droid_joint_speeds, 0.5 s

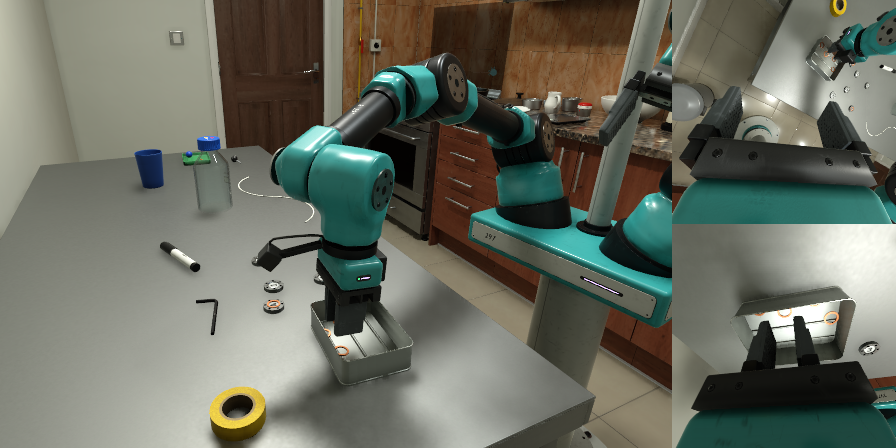R joints -18 71 43 158 -71 37, 769 88 59, 6 -1 -100, -19 -98 0, 25. L joints -8 0 126 -40 25 -129, 525 303 303, 57 -9 -81, 22 -94 26, 94. Camera 1044 505 407, -49 -78 -39, -85 53 1

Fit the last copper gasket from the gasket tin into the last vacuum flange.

[0.03, 0.06, 0.05, -0.02, 0.12, 0.02, 0.73, 0.00, 0.00, 0.00, 0.00, 0.00, 0.00, 0.00]
